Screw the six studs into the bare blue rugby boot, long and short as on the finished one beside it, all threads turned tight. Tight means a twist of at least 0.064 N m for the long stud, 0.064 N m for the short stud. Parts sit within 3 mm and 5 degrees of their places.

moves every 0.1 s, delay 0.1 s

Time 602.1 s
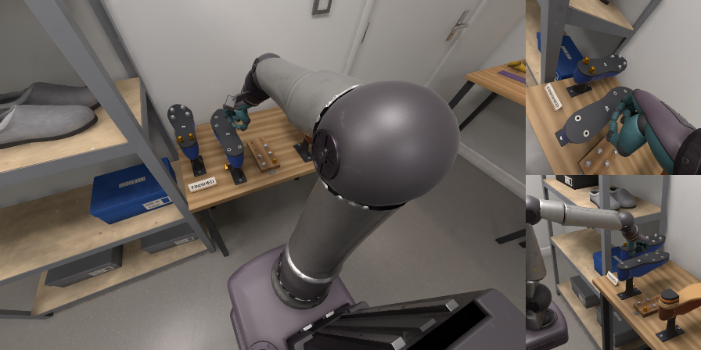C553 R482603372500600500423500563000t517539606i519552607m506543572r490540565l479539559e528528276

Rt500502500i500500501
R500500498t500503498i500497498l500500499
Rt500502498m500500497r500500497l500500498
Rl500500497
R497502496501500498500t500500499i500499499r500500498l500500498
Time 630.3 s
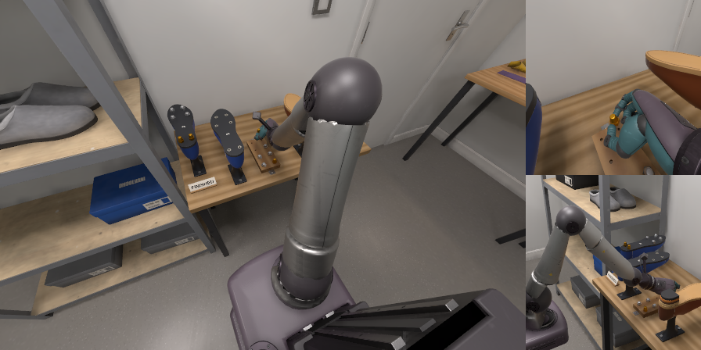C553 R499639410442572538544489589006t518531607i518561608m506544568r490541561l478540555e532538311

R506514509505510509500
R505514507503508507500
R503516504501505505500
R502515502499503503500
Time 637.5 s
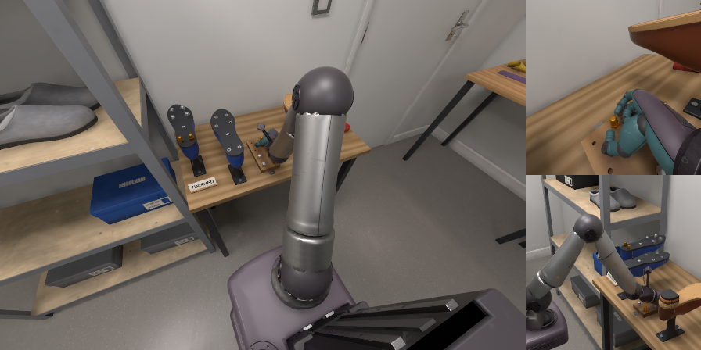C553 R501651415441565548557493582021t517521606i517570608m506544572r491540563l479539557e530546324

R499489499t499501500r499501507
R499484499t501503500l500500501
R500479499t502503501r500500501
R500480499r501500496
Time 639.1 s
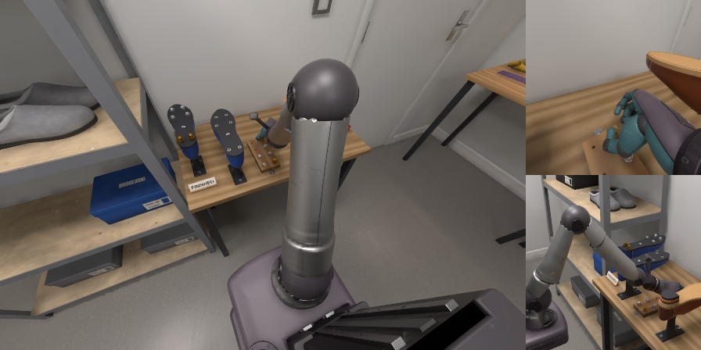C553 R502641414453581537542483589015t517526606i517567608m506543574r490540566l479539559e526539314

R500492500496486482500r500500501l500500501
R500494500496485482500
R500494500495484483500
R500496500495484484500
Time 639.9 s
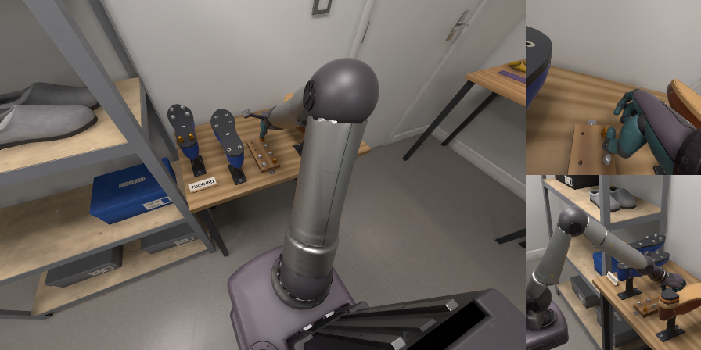C553 R502639414478596515501485599015t517526607i517568608m506543575r490540566l479539560e532538312

R500499500496480489500
R500501500496480490500
R500502501496479491500
R500503500497478492500
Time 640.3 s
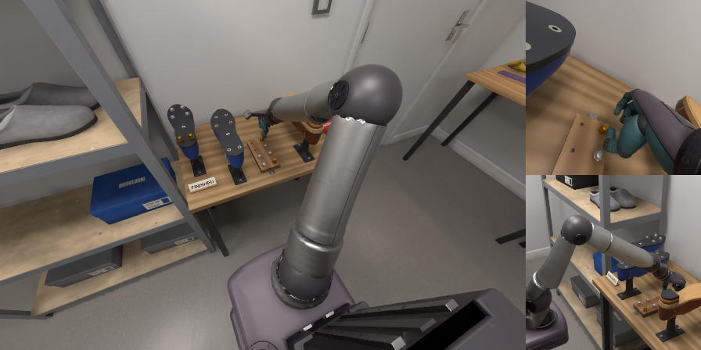C553 R503640413489599507478491597015t517526607i517568608m506543575r490540566l479539560e543541314

R500503500497478493500
R500504500497478494500
R500504500498477495500
R500505500498477496500
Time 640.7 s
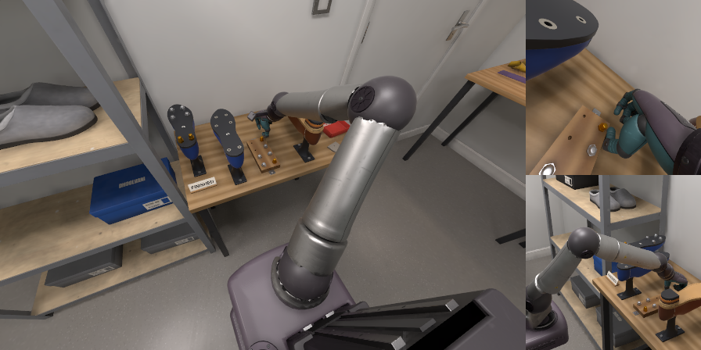C553 R503641413496600501454497589015t517526607i517568608m506543575r490540566l479539560e554548319

R500506500499477497500
R500506500500477498500
R500505499500479499500
R500504499501482499500
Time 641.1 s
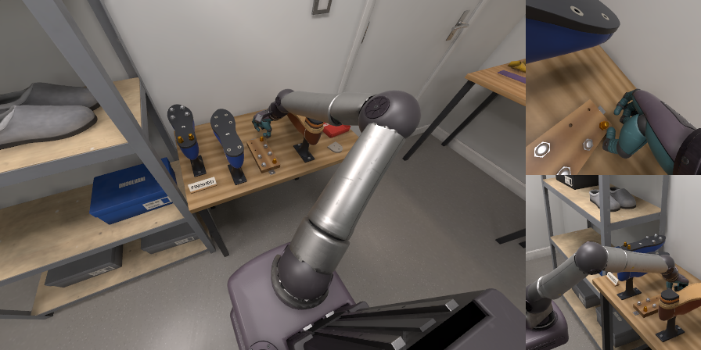C553 R502643414500600500433500574015t517526607i517568608m506543575r490540566l479539560e563556324

hold
R500501499501494500500
hold
hold
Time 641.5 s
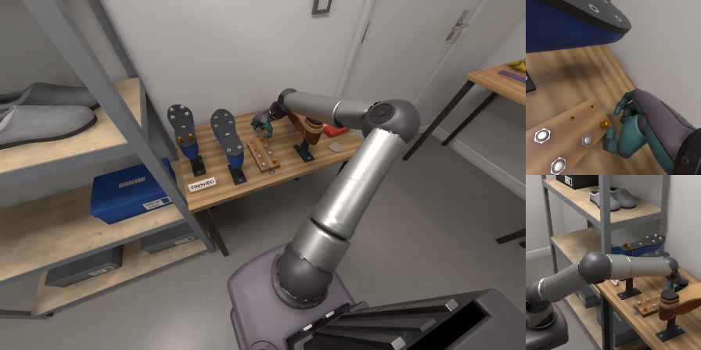C553 R503644414500600500424500565015t517526607i517568608m506543575r490540566l479539560e568562326

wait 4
R499500499
hold
hold
R500507498500501500500
R500514497500503500500
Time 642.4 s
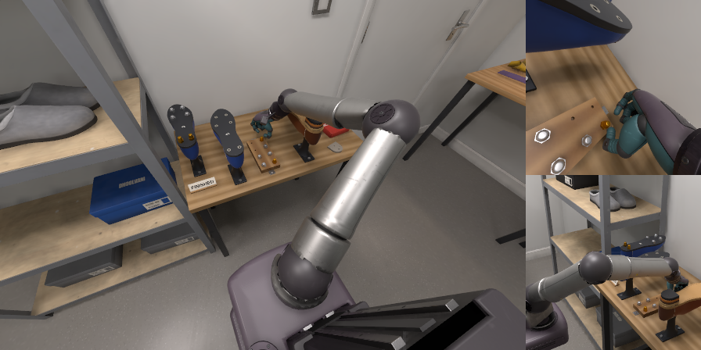C553 R502644414500600500424500565015t517526607i517568608m506543575r490540566l479539560e568562326

R500519497500504500500
R500518498500504500500
R500515499500503500500
R500512499e501505504
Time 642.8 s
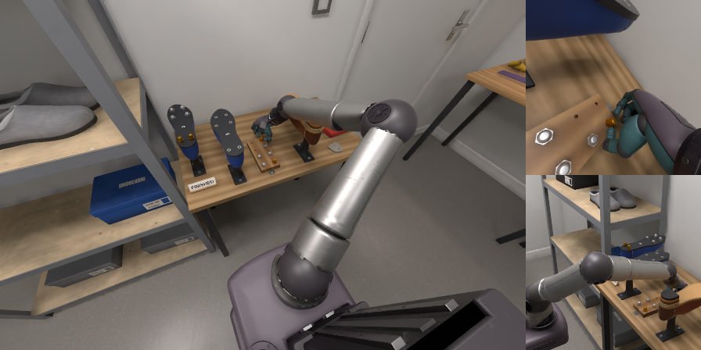C553 R503650413500600500426500568015t517526607i517568608m506543575r490540566l479539560e568563327

R500508499
R500506499t501505500i501495500
hold
Ri500495500
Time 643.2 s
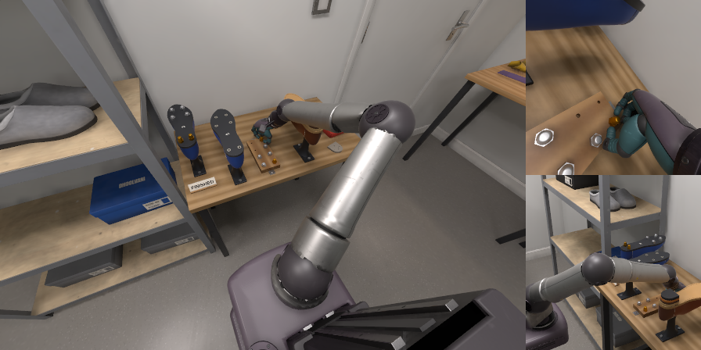C553 R502653413500600500427500568012t517528607i518566608m506543575r490540566l479539560e568564328

Ri500495500
hold
Rt500502500i501495501
Rt500500499i500499500m500500499r500500499
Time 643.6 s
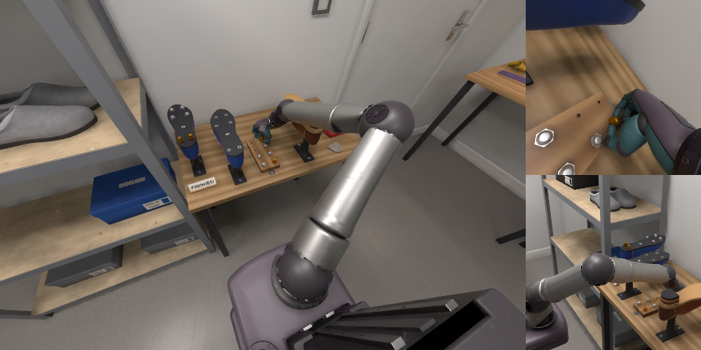C553 R502653413500600500427500568007t518530607i518561608m506543575r490540566l479539560e568564329

Rt500503498i501497498m500500497r500500498l500500498
Rt501506497i501495497r500500497l501500497
Rm500500497r500500497
Rt501507498i501493498m500500497r500500497l501501497
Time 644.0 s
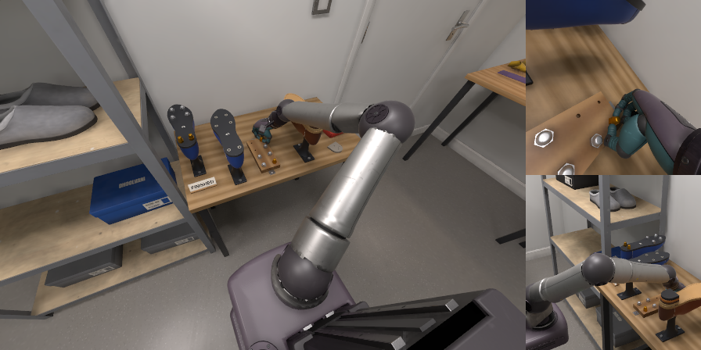C553 R502653413500600500427500568005t518532606i519560607m506543572r490540564l479539558e568564328

Rt501507497m500500497r500500497
R500497499i501492497m500500497r500500497l500500498
R501493499m500500497r500500497l500500498
R500487499
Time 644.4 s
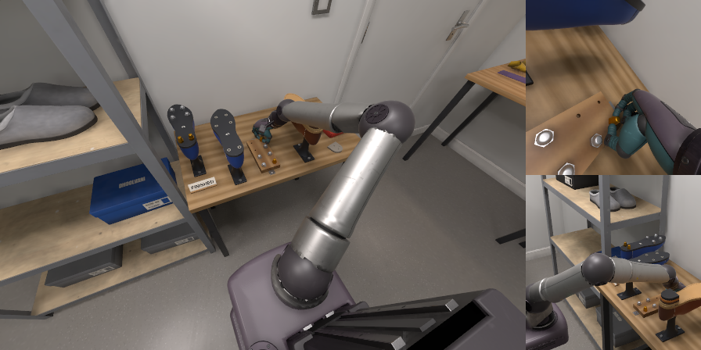C553 R502653413500600500427500568005t518532606i518560607m506543569r490540561l479540555e568564328

R500480499m500500497r500501497l500501498
R500473499
R500466499m500500497l500501498
R500456499500499500500
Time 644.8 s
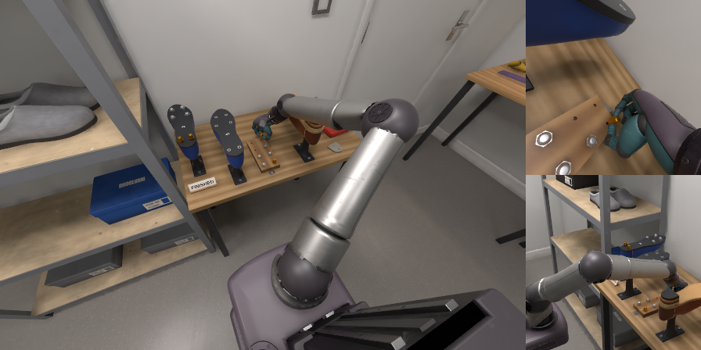C553 R503646413500600500427500568005t518532606i518560608m506543565r490541558l479541553e568562327

R500446499m500501498r499501499l500501498
R500438499500498500500
R500434499500497500500e497487487
R499432498500496500500m500501500r500501499
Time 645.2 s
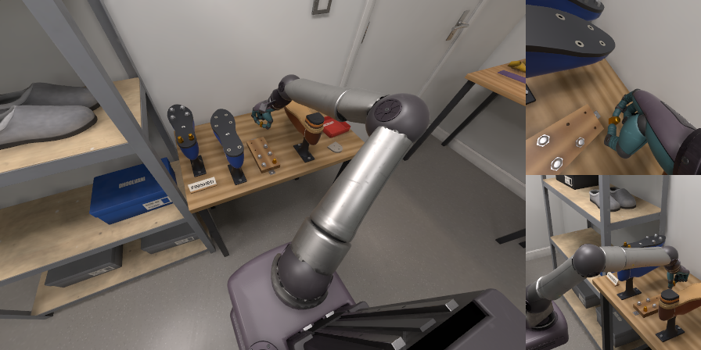C553 R503629413500600500426500567005t518532606i518560608m506544563r490542557l478542551e566557322

R498433496500496500500
R493440484500497500500
R486451471500497500500
R478468456499497500500
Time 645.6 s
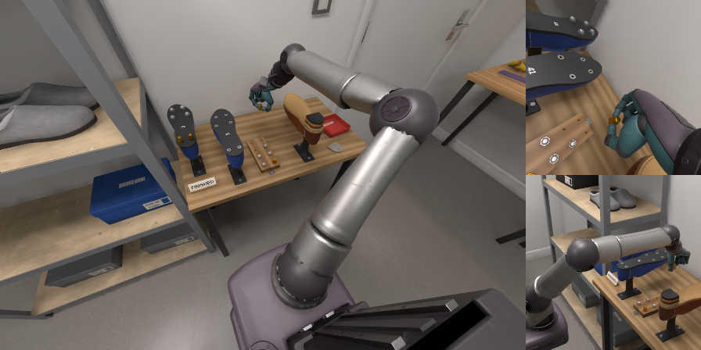C553 R501609411500600501424500564006t518532606i518560608m506545563r490542556l478542551e565552317

R473483446499496500500
R470494441499496500500
R470499439500496500500e494478460
R469500438500497500500e493480459
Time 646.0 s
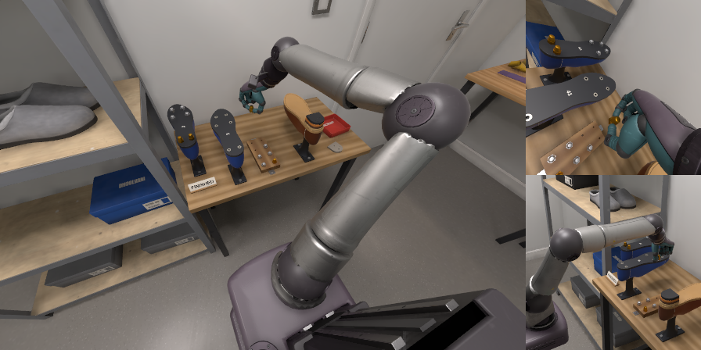C553 R493603394500600500421500561006t518532606i518560608m506545563r490542556l478542551e562544306

R469501438500497500500
R469501438500496500500
R471502440499496500500
R475505448499496500500
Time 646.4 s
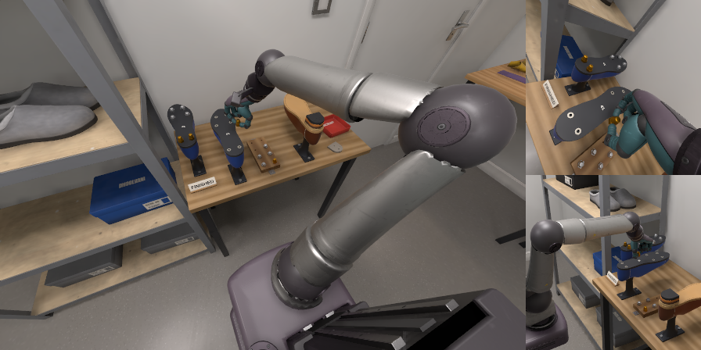C553 R483603375500600501419500558006t518532606i518560608m506545563r490542556l478542551e560537293

R480509458499497500500
R486514471499497500500
R492516483500497500500
R496513491
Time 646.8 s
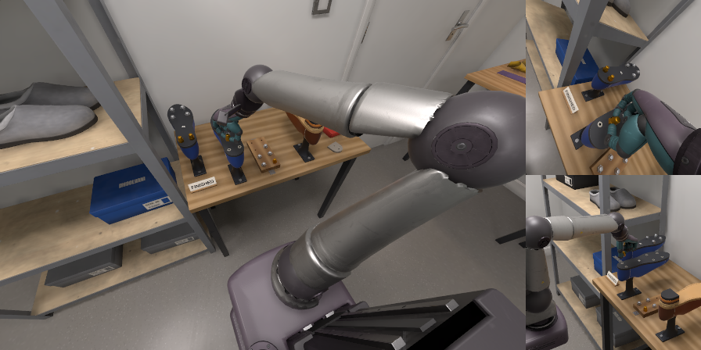C553 R477606362500600500417500555006t518532606i518560608m506545563r490542556l478542551e558535285

R499507496
hold
hold
hold
hold
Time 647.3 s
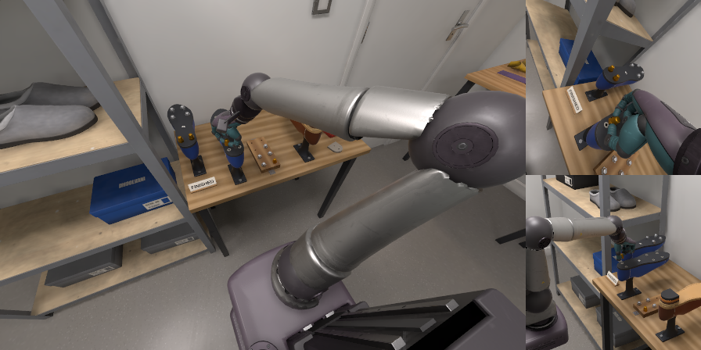C553 R476608361500600500416500554006t518532606i518560608m506545563r490542556l478542551e558535285

hold
R501500500
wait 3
R501505501t502508496i502491496r500501500
R501510501
R500512501
R500511500
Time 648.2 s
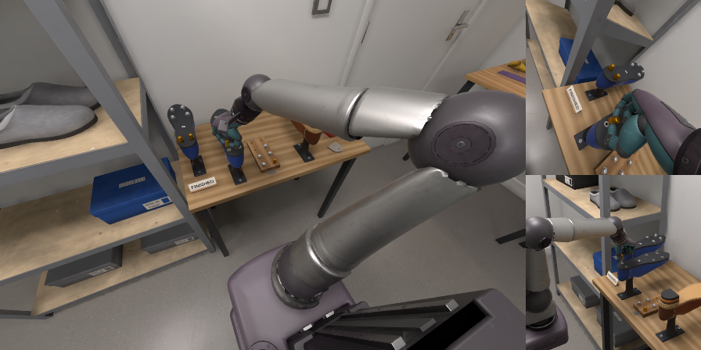C553 R476610361500600500416500554006t518532607i519560608m506545563r490543556l478542551e558535285

R500509500
R501506500
R501505500
R501504499
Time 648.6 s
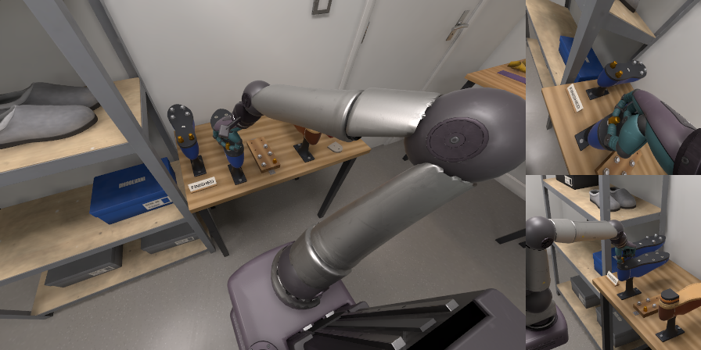C553 R476613361500600500416500554006t518532607i519560608m506545563r490543556l478542551e558535287

hold
R500502499500503500500
R500500499500519500500
R501500499500536500500e449479455
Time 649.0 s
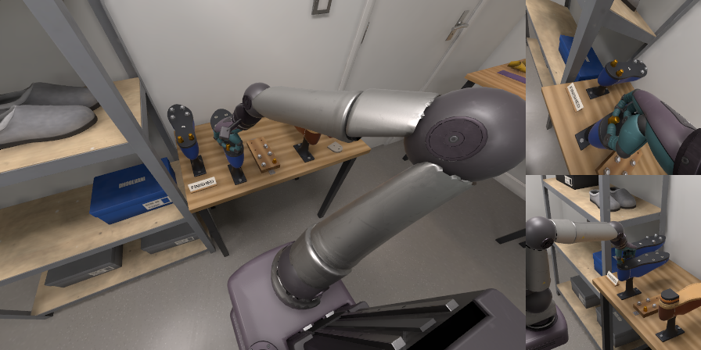C553 R476614361500600500416500555006t519532607i519560608m506545563r490543556l478542551e558535287

R501501499500546500500e443481453
R501502499500548500500
R501502499500547500500
R501502499500547500500
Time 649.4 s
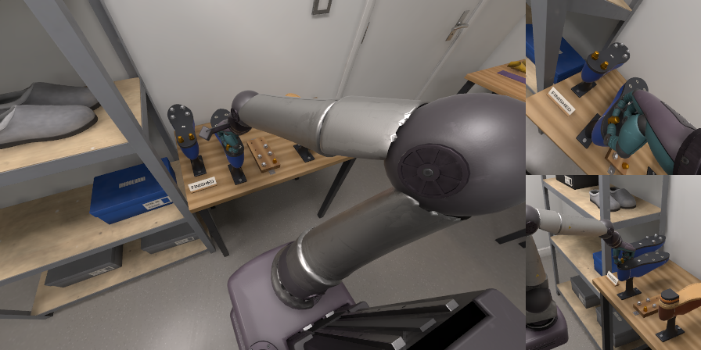C553 R477614361500600500441500581005t519532607i519560608m506545563r490543556l478542551e543529273

R501502499500549500500
R501501499501552500500
R501501499501557500500e441499494
R501501499501560500500
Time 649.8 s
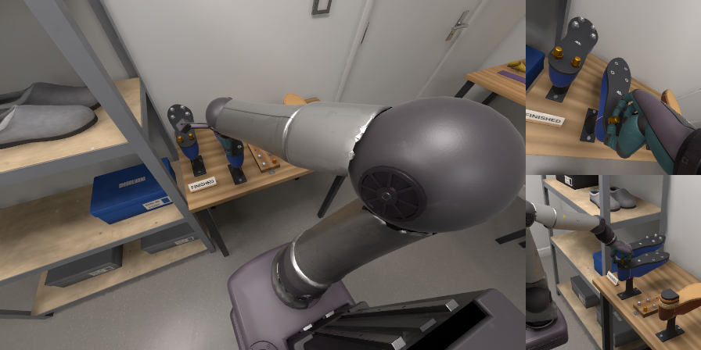C553 R477614361500600499497501600006t519532606i519560608m506545563r490543556l478542551e533528271

R501500499502563499500
R500498499502551499500
R500497500501531499500
R500496500
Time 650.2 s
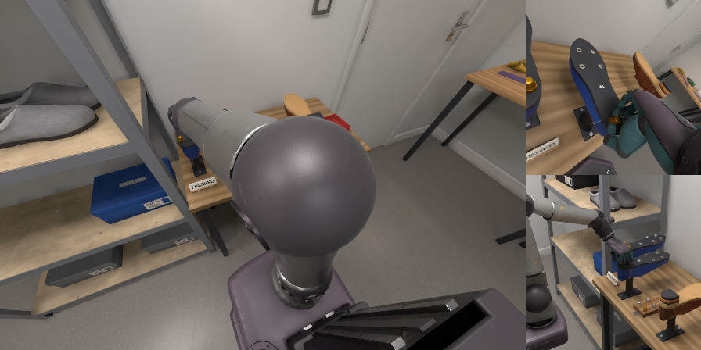C553 R477614361500600500551500586005t519532606i519559607m506545563r490543556l478542551e508530267

R501495501
hold
hold
hold
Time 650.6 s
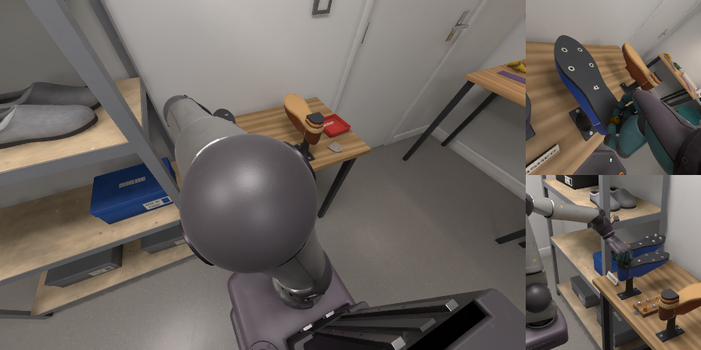C553 R477614360501600500566499575005t518532607i519559608m506545563r490543556l478542551e502532265

R500498500500500501500t501505497i501494497
R500500499500497501500t500501499i500499499
R500500500500477501500t500498500i500502500e540490506
R501499501499455500500t500496500i500504500
R501499501499440500500t500494500i500507500m500500501r500500501l500500501
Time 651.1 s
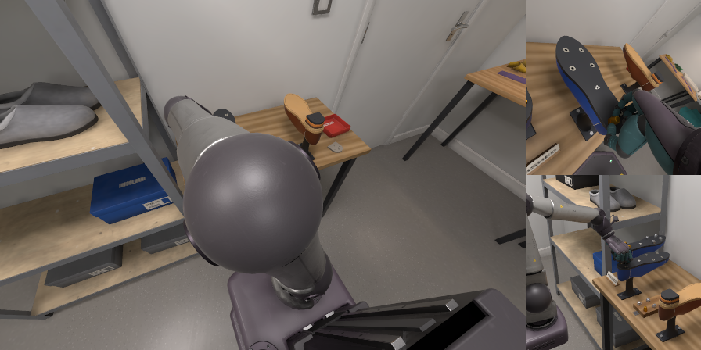C553 R477614360500600501562499578006t518532607i519560608m506545563r490543556l478542551e505531266

R501500501500435500500t499494500i499506500m500499505r500498503l500498504
R499501500500434500500i499503500m500500506l500499503
R499501501500434501500t499500500m500500506r500498506l501498505
R499501501500435501500t499502500i499500500m500500506r500499505
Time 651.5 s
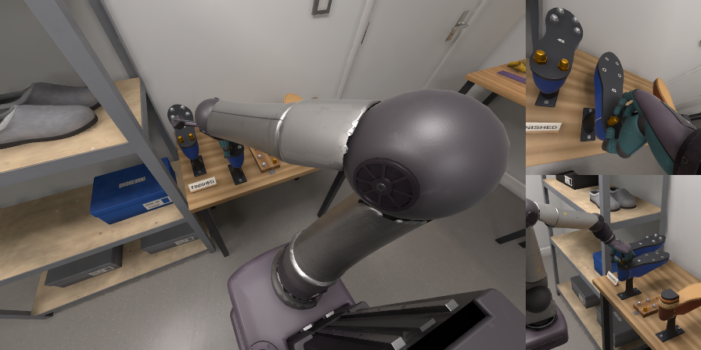C553 R477614361501600500499501600016t518525607i518567608m506544567r490541559l478540553e538529275

R500501501500436501500m500499505l500500503
R500500501501436501500r500500502l500500503
R499500501501435500500r500500502l500500502
R499501501500435500500t501503500i501496500m500500501r500500503l501499502
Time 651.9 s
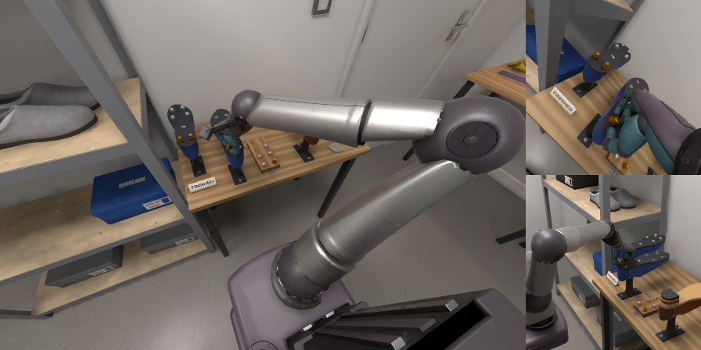C553 R476614361500600499433501574014t517527607i517567608m506544573r490540564l478540557e571545297

R499502501500449500500t501505500i501495500r500500502
R500502500500469501500i501495500
Ri500495500
Ri500495500
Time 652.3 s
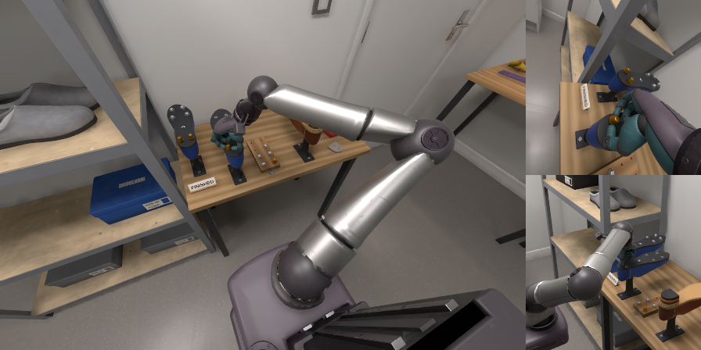C553 R476614361501600500404501528009t518530607i518563608m506544574r490540566l479539559e583568318

R500499499500498500500t500502499i500499499
R500499499500500500500i500500499
R501499499500516500500t500501498i501496497m500500499r500500499
R501499499500538500500t500504497i501492496m500500497r500500497l500500498e488449454
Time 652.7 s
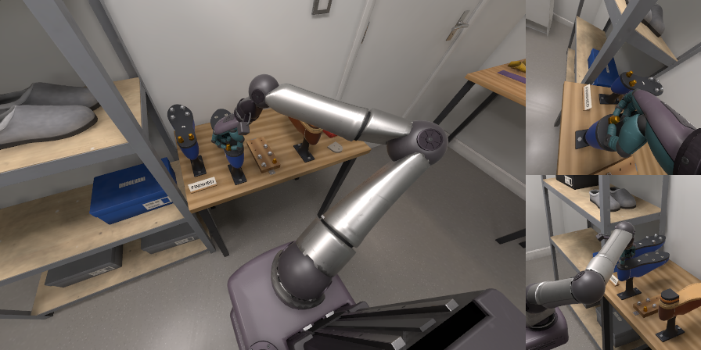C553 R476614361500600500402500520006t518532607i518561609m506544574r490540566l479539559e583570320

R501499498500554500500t501508496i502489495l501500497
R502500498501561500500m500500497r500500497
R502500497501562501500i502489495m500500497r500500497l501501497
R501500497501563501500m500500497r500500497
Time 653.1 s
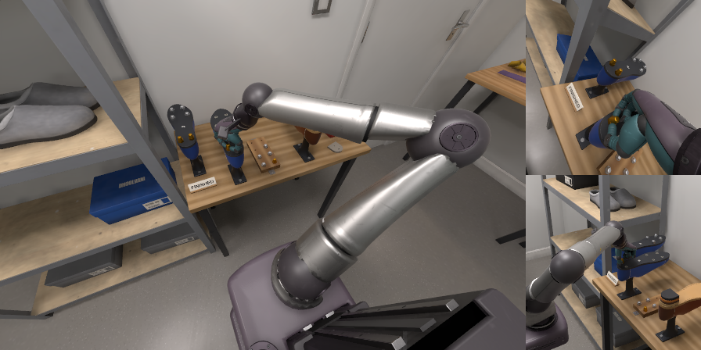C553 R477614361501600500423501563005t518533606i518560608m507544571r490540563l479539557e576550302

R501500497501563501500m500500497r500500497l500500498
R500501498500566500500m500500497r500500497l500500498
R500501498500568500500m500500497l500500498
R500501498501571500500
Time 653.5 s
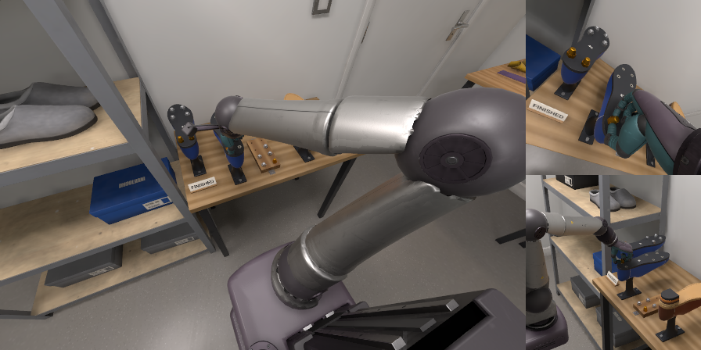C553 R477614361500600499482501598005t518533606i518560609m507544567r490540560l479539554e546530278

R500501498501572500500t500507497m500500497r500500498l500500499e375509463
R499501498501558499500t500504498i501495497m500500499r500500499
R499501499501537499500t500500499i500501500m500500501r500500501l500500501
R500501500500503500500t501497501i500503500r500500501l500500501
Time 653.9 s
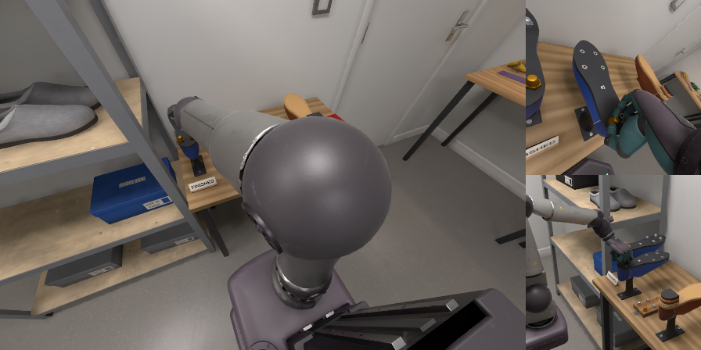C553 R477614360500600500554500584005t518532606i518560609m507544564r491540558l479540553e510530266

R501500501500470500500t500495501i499504500
R502499501500448500500t500493500i499507499m500500503r500500502l500500502
R502500500500438500500t499495500i499505499m500500505r500500503l500500504e614492537
R500502500500436500500t500499500m500500506r500499503
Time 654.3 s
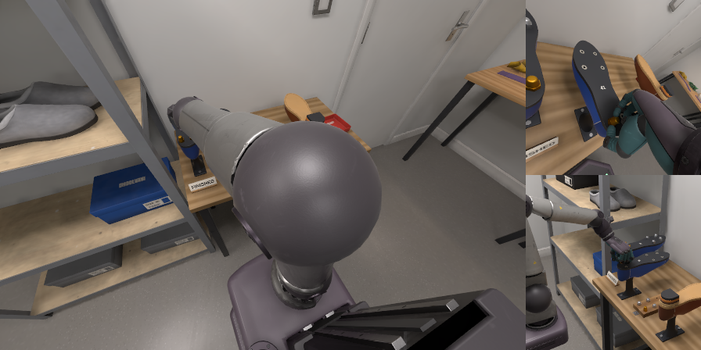C553 R478613361501600500541500591012t518528607i517565608m507544566r491540559l478540554e516529267

R499501500500437501500i500499500m500500505r500500502l500500504
R498499500500437501500t500502500i500499500r500500502l500500502
R499499501500438501500m500500502r500500502
R500500502501438500500r500500502l501500501
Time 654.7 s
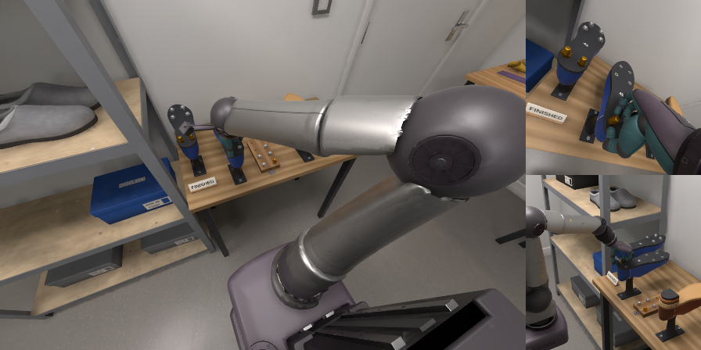C553 R477614361500600499472501596014t518527607i517567608m507544573r491540562l478539558e552532282

R500501502501437500500r499500502
R499501501500435500500
R499501501500439501500t500504500i501495500r500501502e538591581
R499502500500454501500t500505500
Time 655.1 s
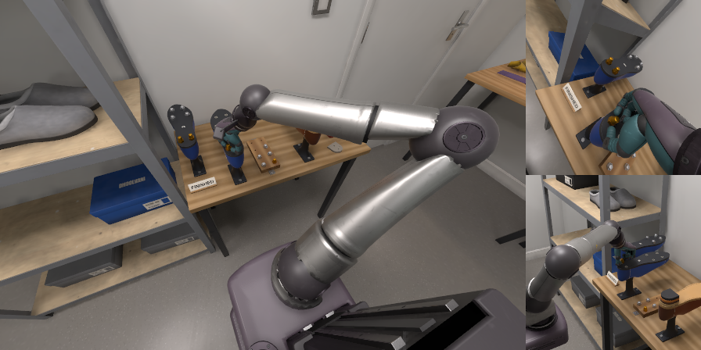C553 R476614361501600500417501555013t517527607i517567608m507544574r490540565l479539559e578555307

R500501500500472501500i501495500
Ri500495500
Ri500499500
Rt500498499i500499499
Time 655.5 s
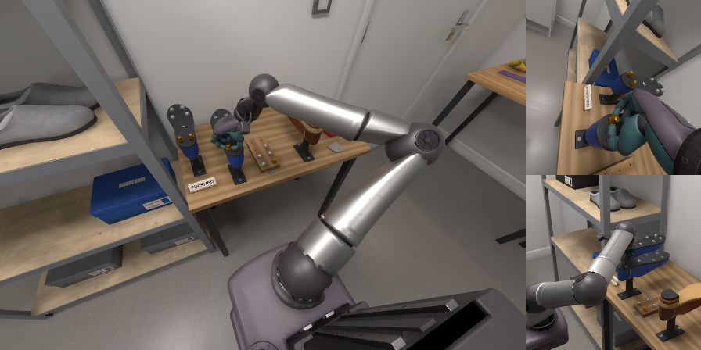C553 R476614361500600500402500518006t517532607i518562608m507544574r491540566l479539559e583572321

R500500499t500502498i501495497m500500499r499500498l500500499
Rt501505497i502492496m500500497r500500497l500500497
Rt501507496i502491495
R501499498500506500500t501507497i502490496m500500497r500500497
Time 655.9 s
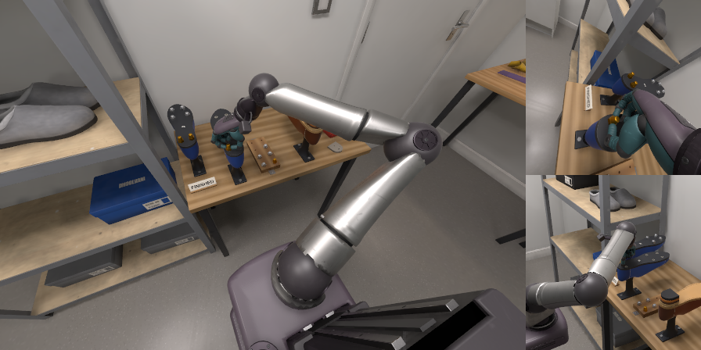C553 R476614361500600500401500516005t517532606i518561608m507544573r490540565l479540558e583572322

R501500498500526500500t500508497m500500497r500500497l501501498
R502500498500546500500t501508497m500500497l501501498
R502500497501559500500i501490495m500500497r500500497l501501498e464415423
R502501497501563500500m500500497r500500497l500500498
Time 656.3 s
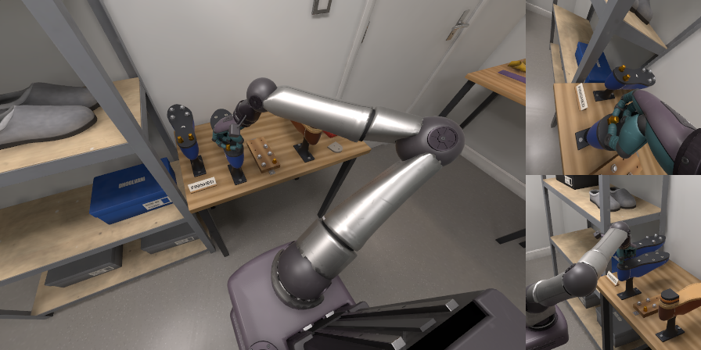C553 R476614361500600500411500545004t517533606i519560609m507544568r490540561l479540555e582563314

R501501497501563500500
R501501497500563501500m500500497r500501497l500500498
R501501497501563501500
R501502498501564500500
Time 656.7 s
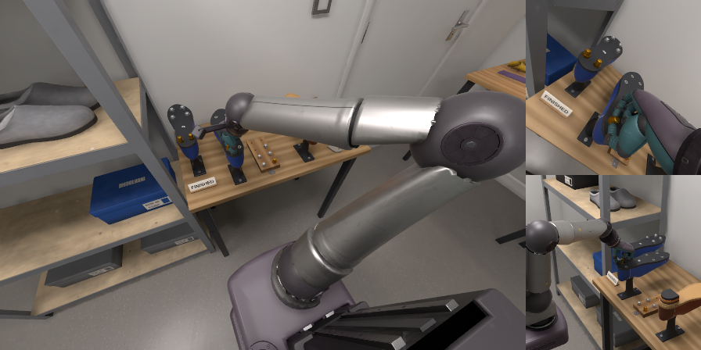C553 R477614361500600499460501592004t518533606i518560609m507544565r491541558l479540553e561537288

R500502498501564500500i502489494m500501498r499501499l500501499
R500501498501566500500
R500501498501566500500t501507497i502490495e378509462
R499502498501553500500t501503499i501496498m500500501
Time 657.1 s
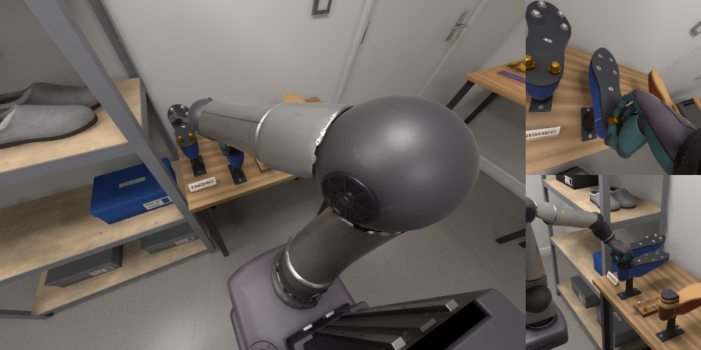C553 R477614361500600499530501595005t518533606i518560609m507545563r490542557l478541552e527528271

Rt500499500i500501500m500499501r501499500l500499501
R500501500500501500500t500497501i499503500
R501500501500472500500t500495501i499505500e549491511
R502500501500451500500t500493501i499506499m500499504r500500503l501499502
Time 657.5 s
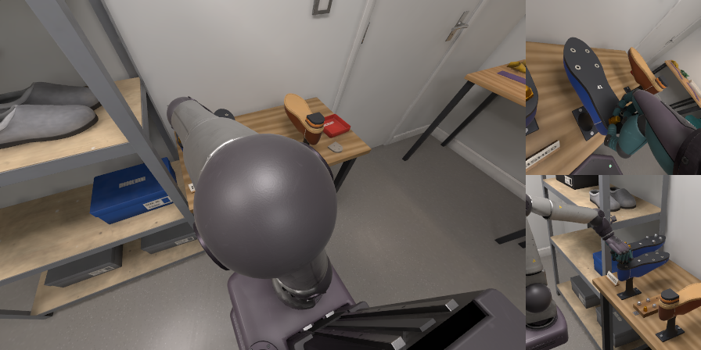C553 R477614360500600500559500581007t517532606i518562609m507544564r491541557l478541552e505531265

R502500501500440500500t500497499m500500506r500499504l501499504e614495540
R500501501500435500500t500499499i500502499m500499507r499499507l500499503
R499500501500434500500m500500506
R499500501500435501500t500501500i500499500l500500502
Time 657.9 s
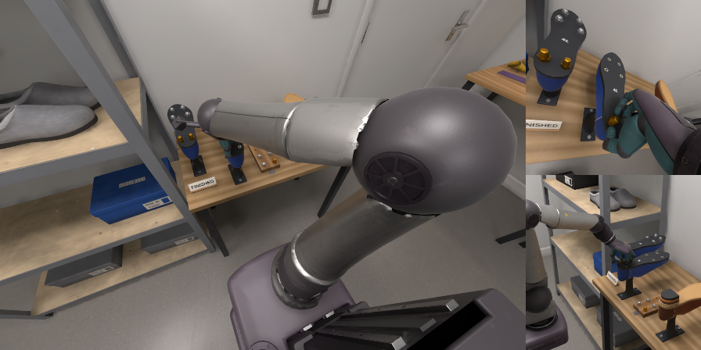C553 R477614361501600499495501600014t517527606i517567608m507543570r490540562l478539556e536529275

R500500501500436501500m499501503r500500502
R500501501501437501500r500500502
R499501501501437501500l500500502
R499501501501437500500
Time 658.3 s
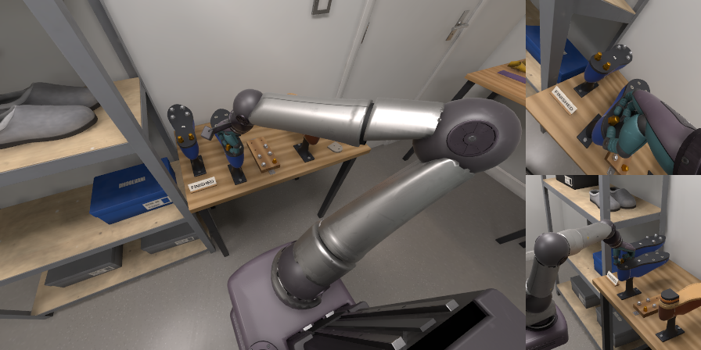C553 R477614361500600500431501572013t518527606i517567608m506544574r490540565l478539557e570543296

R499501501500436500500e530591581
R499501500500445500500t500505500i501495500l501500501
R499501499500464501500
Ri500495500
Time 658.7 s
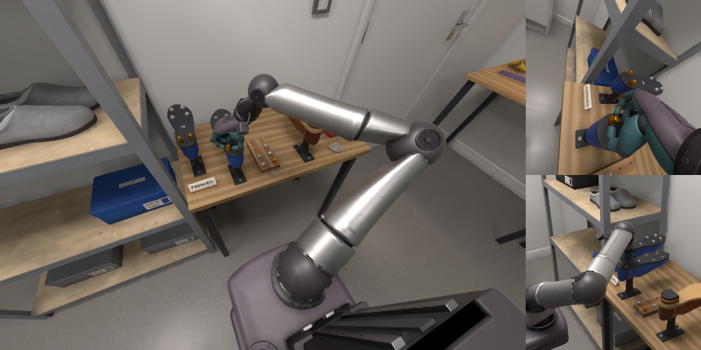C553 R476614361500600500401500515010t518529606i518565608m506544574r490540566l479539559e583571321

R500500498500493500500i500495500
Rt500497500i500495500
Rt500498500i500498499
R501500499500512500500t501503498i501496497m500500498r500501498l500500499
